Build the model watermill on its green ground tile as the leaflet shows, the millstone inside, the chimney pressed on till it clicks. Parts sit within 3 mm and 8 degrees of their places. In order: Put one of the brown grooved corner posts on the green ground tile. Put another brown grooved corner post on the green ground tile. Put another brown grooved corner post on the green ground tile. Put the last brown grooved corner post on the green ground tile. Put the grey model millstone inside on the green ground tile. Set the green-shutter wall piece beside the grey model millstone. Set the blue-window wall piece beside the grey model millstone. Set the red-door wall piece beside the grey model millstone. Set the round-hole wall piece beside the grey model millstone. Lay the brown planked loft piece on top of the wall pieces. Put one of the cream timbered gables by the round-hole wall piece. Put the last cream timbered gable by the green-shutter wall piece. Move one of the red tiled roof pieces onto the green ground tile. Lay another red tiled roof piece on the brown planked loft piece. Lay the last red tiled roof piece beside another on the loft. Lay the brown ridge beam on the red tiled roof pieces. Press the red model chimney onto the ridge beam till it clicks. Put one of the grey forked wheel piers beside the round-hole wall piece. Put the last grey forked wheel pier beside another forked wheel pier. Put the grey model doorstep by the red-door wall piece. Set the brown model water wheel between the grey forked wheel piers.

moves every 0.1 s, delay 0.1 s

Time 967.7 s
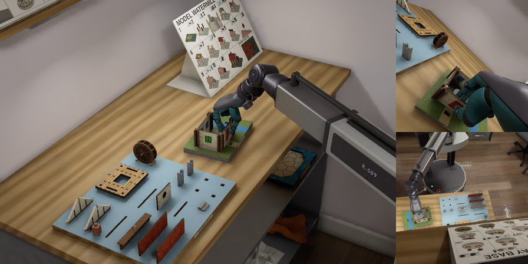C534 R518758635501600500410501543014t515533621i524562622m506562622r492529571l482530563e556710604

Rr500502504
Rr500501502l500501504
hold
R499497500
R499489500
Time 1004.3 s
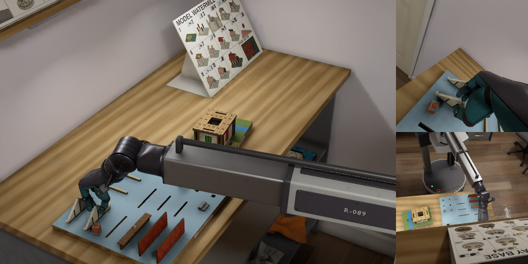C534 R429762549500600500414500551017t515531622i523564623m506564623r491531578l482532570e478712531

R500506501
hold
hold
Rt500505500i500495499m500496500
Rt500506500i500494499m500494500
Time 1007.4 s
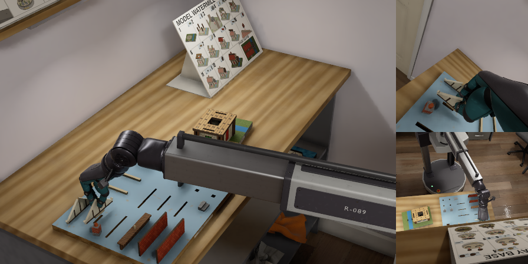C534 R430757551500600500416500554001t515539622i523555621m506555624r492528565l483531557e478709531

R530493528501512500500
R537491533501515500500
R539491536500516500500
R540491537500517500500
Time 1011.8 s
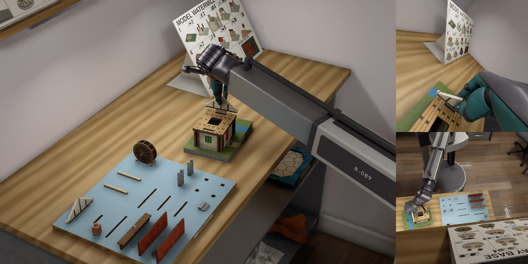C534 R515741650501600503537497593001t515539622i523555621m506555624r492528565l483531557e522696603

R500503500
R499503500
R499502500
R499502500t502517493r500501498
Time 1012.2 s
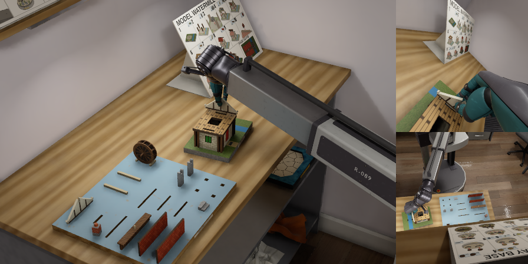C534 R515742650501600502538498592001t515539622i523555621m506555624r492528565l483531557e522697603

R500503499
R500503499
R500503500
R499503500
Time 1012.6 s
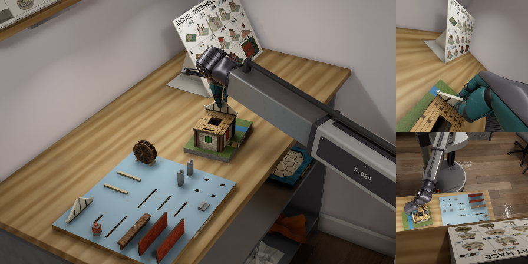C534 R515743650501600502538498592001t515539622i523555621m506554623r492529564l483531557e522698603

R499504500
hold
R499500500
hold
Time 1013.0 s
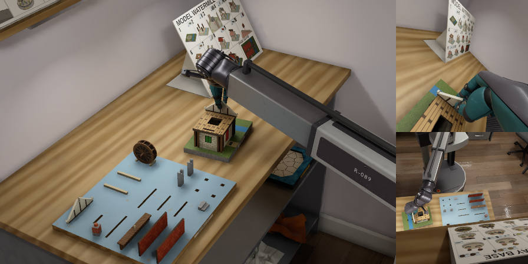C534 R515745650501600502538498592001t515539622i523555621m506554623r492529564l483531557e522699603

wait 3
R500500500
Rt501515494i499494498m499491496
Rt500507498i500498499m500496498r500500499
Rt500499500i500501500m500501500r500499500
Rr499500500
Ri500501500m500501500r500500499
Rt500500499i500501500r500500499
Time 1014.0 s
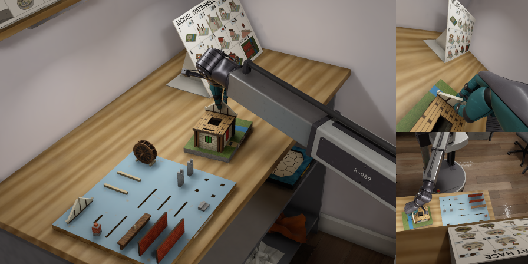C534 R515744650501600502538498592004t515537623i523556622m506556624r492529565l483531557e522699603

Rt500498500i500502501m500502500
Rt500494499i500506501m500507499r500500503l500500502
Rt500495500r500500505l500500506
Rt500497500i500503501r499502509l500499507
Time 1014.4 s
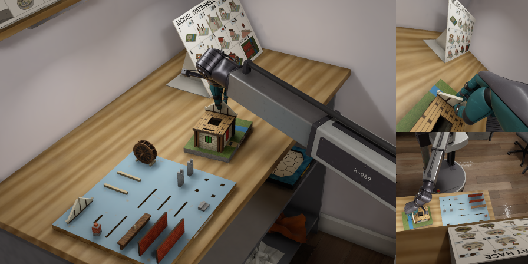C534 R515744650501600502538498592011t515534622i523560622m506560623r492529566l483531558e522699603

Rm500501500l500501508
Rt500501500r499501505l500501504
Rr500501503l500501503
Rr500501503l500501502
Rr500501503l500501502
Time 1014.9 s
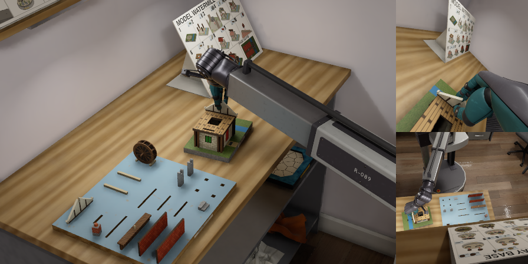C534 R515744650501600502538498592015t515533622i523562623m506563623r492531576l482531566e522699603

Rl500501504
R499493500
R499486500
R498481499
R497482497500499500500t500499500i500501500m500501500l500500501
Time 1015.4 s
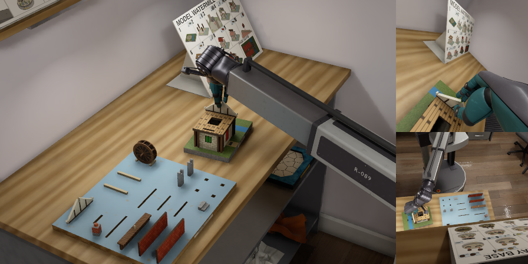C534 R515742650501600502538498592014t515533622i523562623m506563623r491531578l482532570e522696603

R491487492500497500500
R484492485500493500500
R474499476499489500500t500499500
R467503468499487500500
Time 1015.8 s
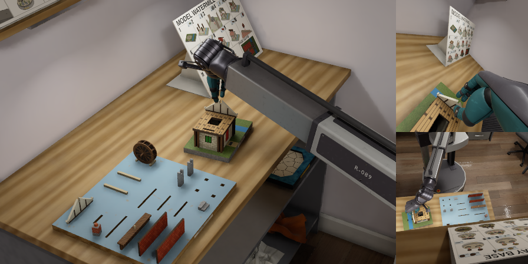C534 R511736647501600502534498594016t515532622i523563623m506563623r491531578l482532570e520691600

R463506464500485500500
R461506463500484500500
R461507464499484501500
R460507464499484501500
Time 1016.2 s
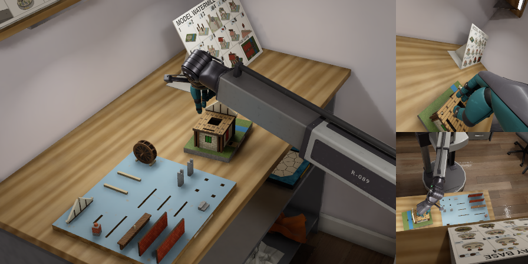C534 R496738633501600502513498599017t515531622i523563623m506563623r491531578l482532570e513693587

R461507464500484500500
R460506462500483500500
R461506462499483501500
R461507463499484501500
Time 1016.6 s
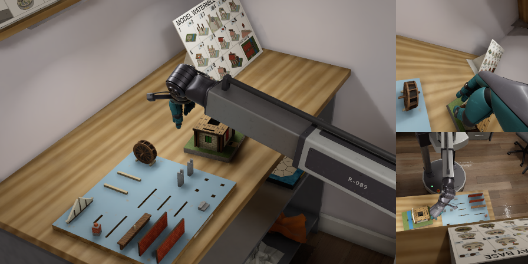C534 R480741617501600502489498599017t515531622i523563623m506563623r491531578l482532570e505695574

R461507464499484501500
R461507464499483500500
R461507464499483500500
R461507464500484501500
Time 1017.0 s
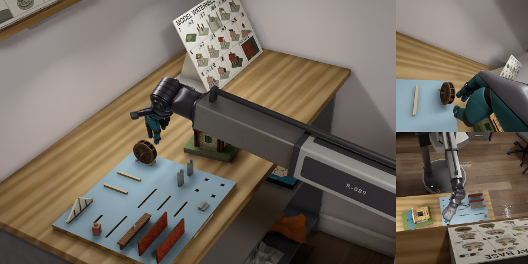C534 R463743602500600501466499594017t515531622i523563623m506563623r491531578l482532570e497697563

R461507463500484501500
R461507463499483500500
R461506464499483500500
R461506464499484501500
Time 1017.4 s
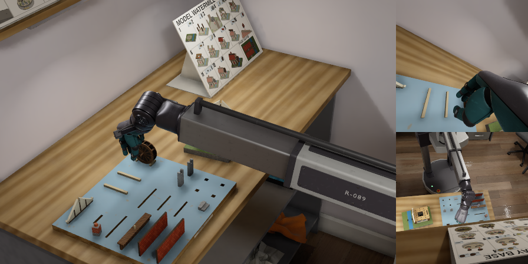C534 R447746586500600501445499583017t515531622i523563623m506563623r491531578l482532570e487700553

R461507463499484501500
R461508464499484500500
R461508465499484500500
R463507466499484501500
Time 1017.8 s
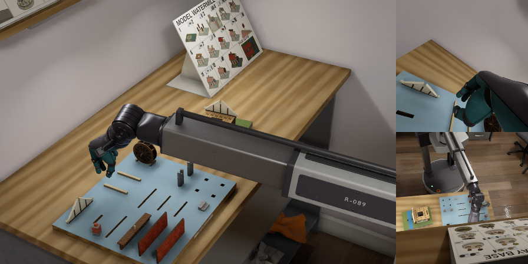C534 R431749571500600501427500568017t515531622i523563623m506563623r491531578l482532570e476702545

R470507472499487501500
R477507478500490501500
R486508488500494501500
R493508495
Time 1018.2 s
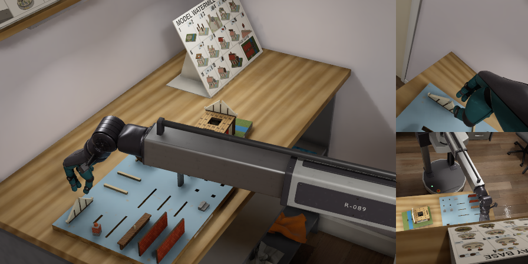C534 R417752558500600500415500553017t515531622i523563623m506563623r491531578l482532570e466705538

R498506499499499500500
R500504500
hold
hold
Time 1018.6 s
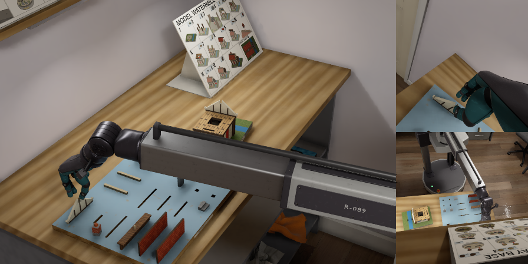C534 R416755557500600500414500550017t515531622i523563623m506563623r491531578l482532570e465707538

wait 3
R500500501
R501500501
hold
R500500501
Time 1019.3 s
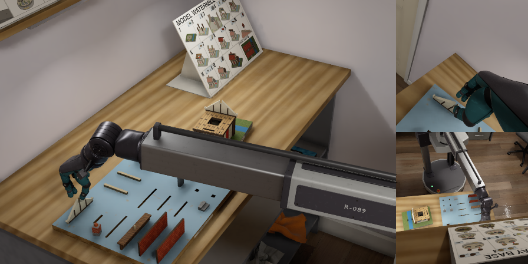C534 R416755557500600500414500550017t515531622i523563623m506563623r491531578l482532570e465707538

hold
hold
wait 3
R500505500
R500510500499501500500
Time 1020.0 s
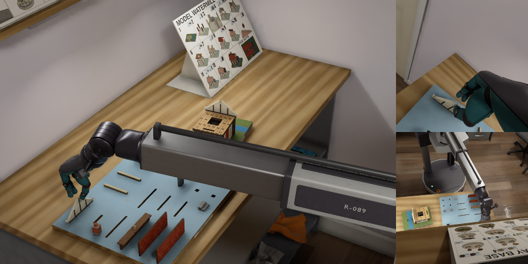C534 R416755557500600500414500550017t515531622i523563623m506563623r491531578l482532570e465707538

R500515500
R500517501
R500516501
R500511501
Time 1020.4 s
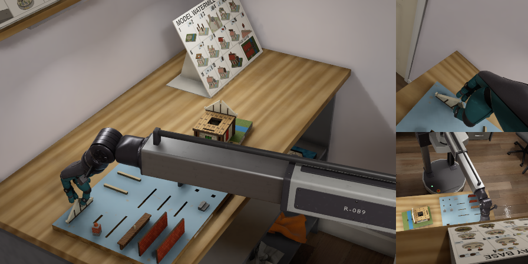C534 R416760557500600499414500551017t515531622i523563623m506563623r491531578l482532570e465712538

R500506500
hold
hold
Rt500502500i500497500m500498500
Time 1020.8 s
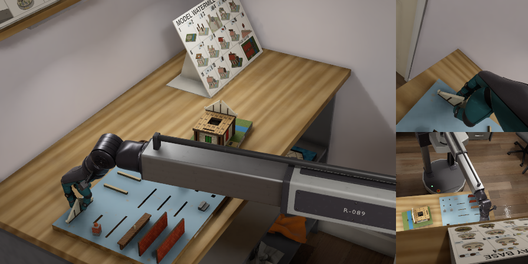C534 R416764557500600499414500551017t515531622i523563623m506563623r491531578l482532570e465715538

Rt500506500i500494499m500495500
Rm500495500
Rt500505500i500496499m500494500
Rt500505500i500496499m500494500
Rt500504500m500494500
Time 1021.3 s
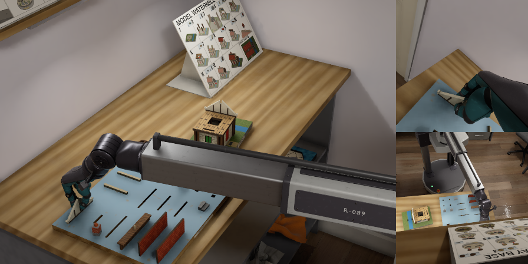C534 R416764557500600499414500551007t515536622i523558622m506559623r491531578l482532570e465715538

Rt500500499m500499500
Rt501506497i500501500m500497498r500500499
Rt502513494i499497499m500494496r500499496l501500498
Rt502519492i499494498m499491495l501499496
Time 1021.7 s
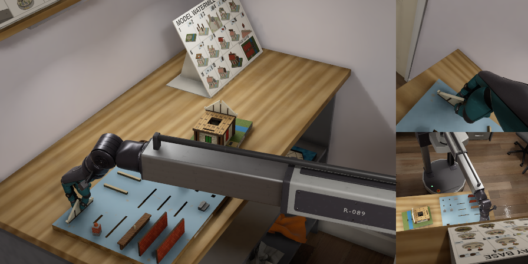C534 R416764557500600499414500551004t515537622i524556621m506556624r491531578l482532570e465715538

R501499501i498492498m499490495r500499496l502499496
R501494501r500499496l502499496
R500489500r500499496l501500496
R500486500r500499496l501499496
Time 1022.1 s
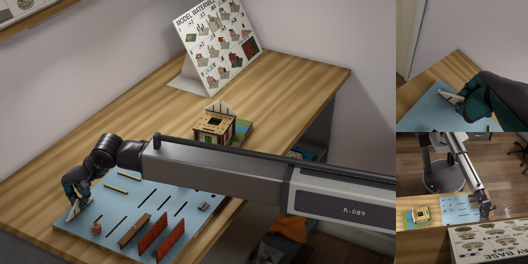C534 R416763557500600499414500551001t515539621i523556621m506555623r492530575l483531565e465714538

R500487500r500499496l501499496
R500490501r500499496l501500496
R500494501
R500496501r500499496
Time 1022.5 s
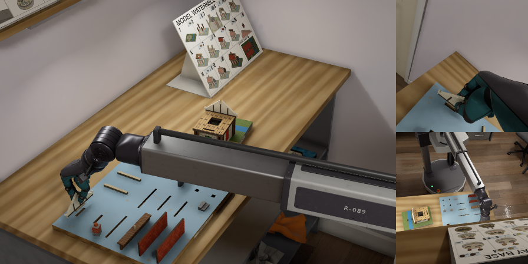C534 R416758557500600499414500551001t515539621i523555621m506555623r492529570l484530560e465710538

R500497500r500499496l500500498
hold
hold
Rt502516493r500500497
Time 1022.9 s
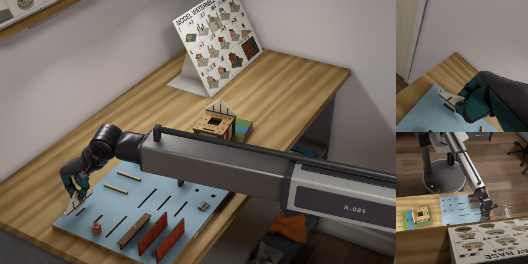C534 R416757557500600499414500551001t515539621i523555621m506555623r492528566l484530557e465709538

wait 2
R506498505500502500500
R514497509500506500500
R525495514500510500500
R534494519501514500500
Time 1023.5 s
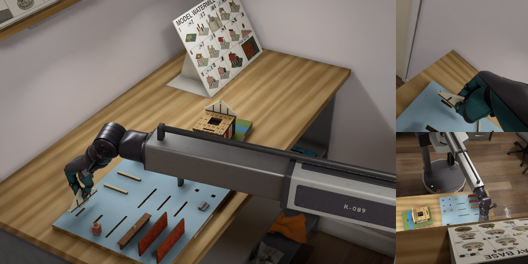C534 R418756559500600499416500554001t515539621i523555621m506555623r492528565l484530556e467708539

R540492524501517500500
R543492526500518500500
R544492527500519499500
R543493527501519499500
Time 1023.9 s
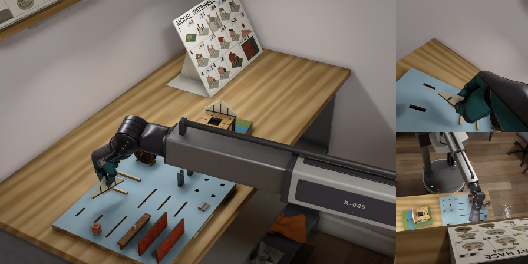C534 R437753569499600499433500574001t515539621i523555621m506555623r492528565l484530556e479706541

R542492527501519500500
R542492528501519500500
R542492530500519499500
R541492530500519499500
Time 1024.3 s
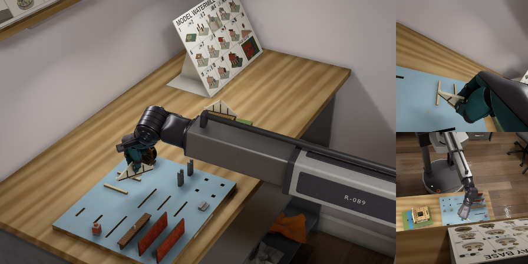C534 R454750580498600500455499590001t515539621i523555621m506555623r492528565l484530556e492704545

R540492531501519499500
R540492532501519499500
R539492533501519499500
R538492534501519499500
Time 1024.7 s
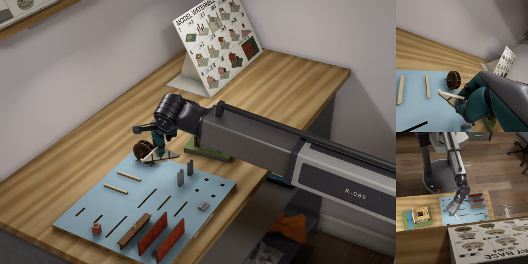C534 R472747593499600501481499598001t515539621i523555621m506555623r492528565l484530556e501701552

R537492536501519499500
R535492538500519499500
R533493539500519500500t501515494r500501498
R533493539501518500500
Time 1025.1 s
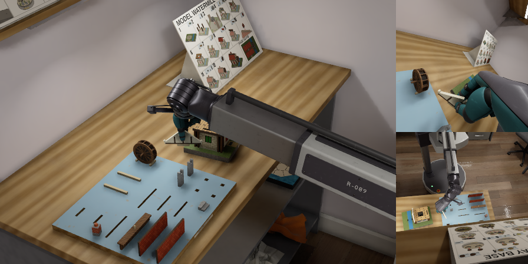C534 R487743608499600501508499600001t515539621i523555621m506555623r492528565l484530556e508698563

R532493538501518499500
R530494535501517499500
R524497529501514499500
R517499521500510499500
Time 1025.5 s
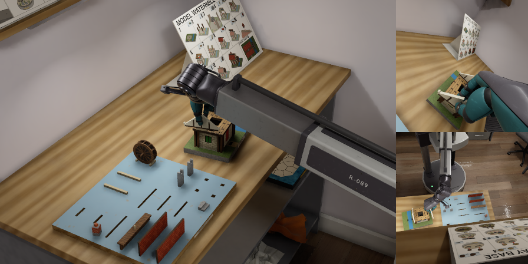C534 R500741623500600502533498595001t515539622i523555621m506555623r492529564l484530556e513696577

R510503512500506500500
R504506505
R501506501
R500504501500501499500
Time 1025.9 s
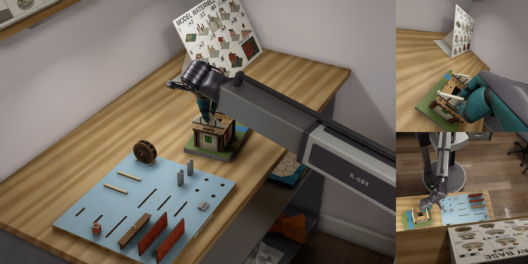C534 R504742627500600502539498592001t515539622i523555621m506555623r492529564l484530556e514696583

hold
hold
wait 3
R499500499
hold
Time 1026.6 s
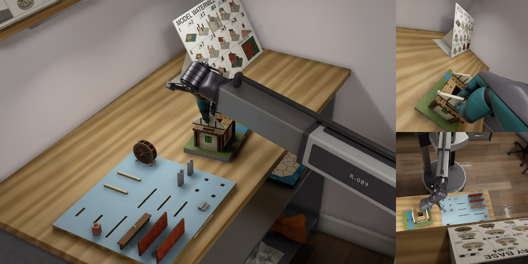C534 R504743627501600502540498591001t515539622i523555621m506555623r492529564l484530556e514697583

hold
hold
hold
R499500500
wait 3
R500501500
R501503501501500501500
R501504501
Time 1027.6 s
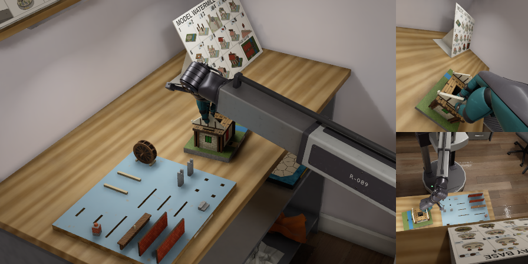C534 R504743627500600502540498591001t515539622i523555621m506555623r492529564l484530556e514697583

R500504500
R499500500
hold
hold
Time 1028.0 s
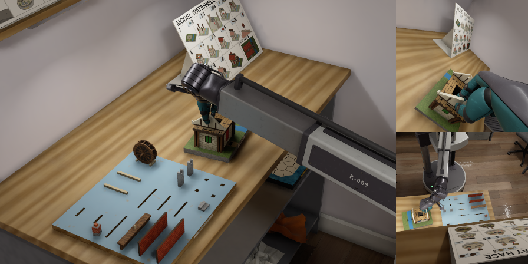C534 R504744627500600503540497591001t514538622i523555621m506554622r492529564l484530556e515698582

R500500500
hold
hold
R499498500
R499496500
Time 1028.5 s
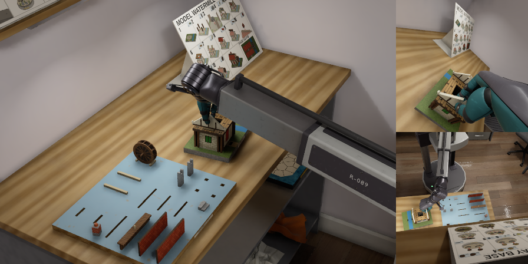C534 R504744627500600503540497591001t514538622i523555621m506554622r492529564l484530556e515698582

hold
hold
hold
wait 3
R500500500499501500500
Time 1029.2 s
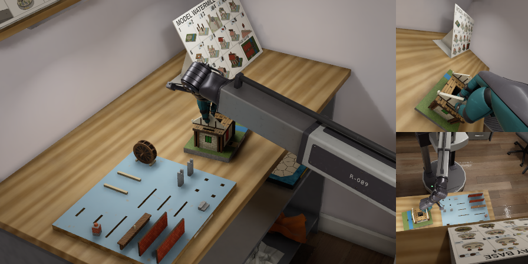C534 R504743627500600503540497591001t514538622i523555621m506554622r492529564l484530556e514697582

R499501500498502501500
R499501500498502501500
R499502500
R500503500499500500500
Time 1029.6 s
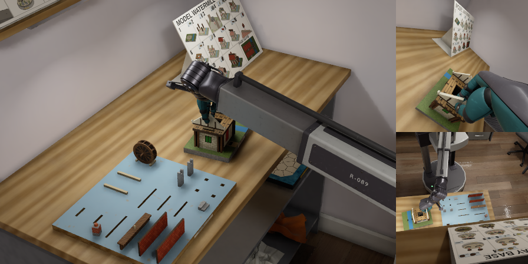C534 R504743627499600501542500591001t514538622i523555621m506554622r492529564l483530556e514697583

R500503500
R500503500
R499503500
R499504500
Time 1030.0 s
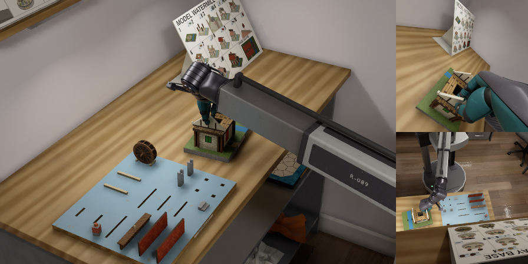C534 R504744627499600500542500591001t514538622i523555621m506554623r492529564l483530556e514698584

R499504500
R500503500
hold
R499500500
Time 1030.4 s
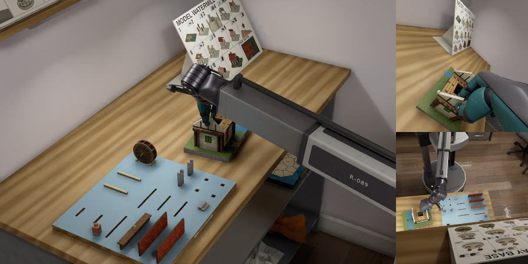C534 R504746627499600500542500591001t514538622i522555621m506554622r492529564l483530556e514699584

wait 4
Rt502517493i500495498
Rt501509497i500497499m499495498
Rt500501500i500499500m500499500r500500499
Rt500499500i499501500m500501500r500500501l501500500
Rr499500500l499500500
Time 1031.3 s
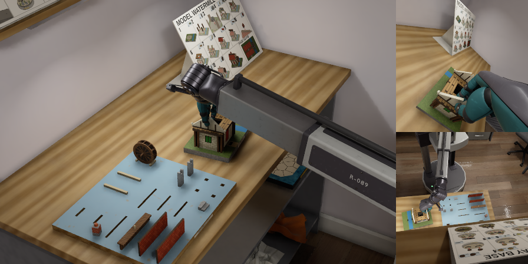C534 R504745627499600500542500591003t514537622i523555621m506555623r493529565l484530556e514699584

Rt500500499i500501500m500501499r500500499l499500500
Rt500499499i500501500m500501499r500500499l500500501
Rt500496500i500505501m500505500l501500500
Rt501495500i500506501m500506500r500500504l500501504
Rt501497500i501505501r499502509l500500506
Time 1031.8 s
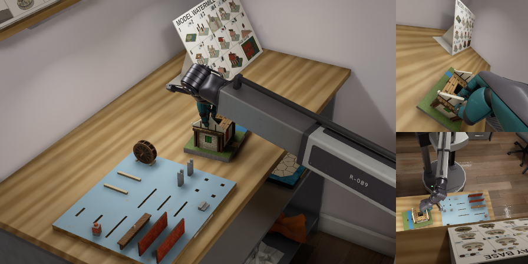C534 R504746627499600500542500591009t514534622i522559622m506559622r492529565l483530556e514699584

Rm500502500l499501510
Rr499502508
Rr500501505l500502507
Rr500501503l500501505
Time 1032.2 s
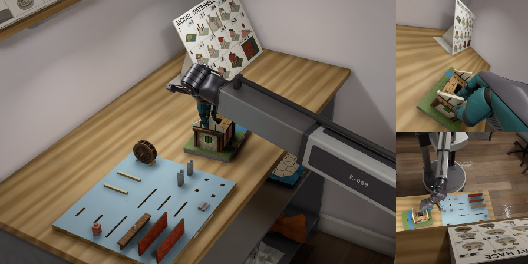C534 R504746627499600500542500591015t515532622i523562623m506562622r491531575l482531566e514699584

Rr500501502l500501502
Rl500500502
R500496500
R500489500
R500483500l500500501
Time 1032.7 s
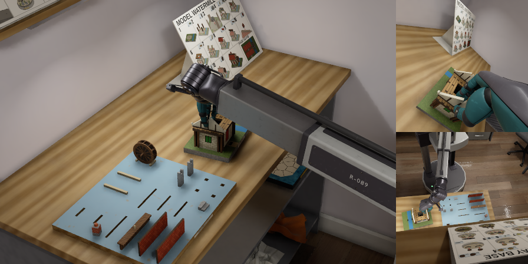C534 R504745627499600500542500591015t515532622i523562623m506562622r492532578l482532570e514699584

R499480499
R498481495500498500500t500499500i500501500m500502500
R496487488500495500500
R494495479500491500500i500501500
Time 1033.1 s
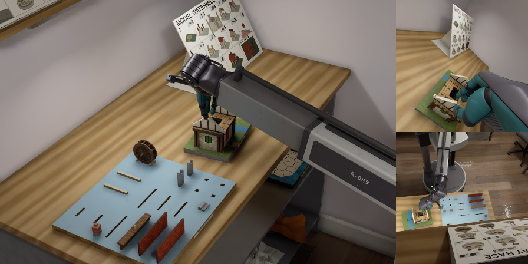C534 R504737627499600500541500591015t515532622i523562623m506562622r491532578l482532570e514692583

R492500468500487500500
R490504460500484500500
R489506456500483500500
R488507454500482500500
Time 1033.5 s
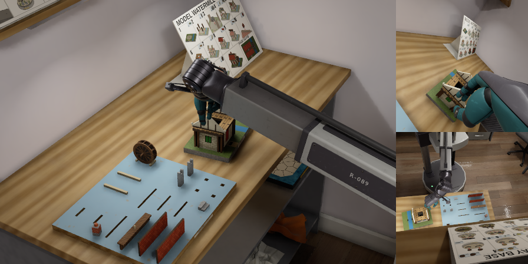C534 R501737614499600500525500597017t515531622i523563623m506564622r491532578l482532570e517692571

R488508453499481500500
R488508454499481500500
R488508455499482500500
R488508454499482500500
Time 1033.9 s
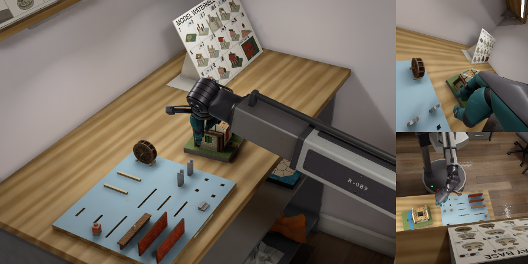C534 R496740595499600500498500600017t515531622i523563623m506564622r491532578l482532570e521695554

R488508454499482500500
R488508454500481500500
R488508454500481500500
R488508454499481500500
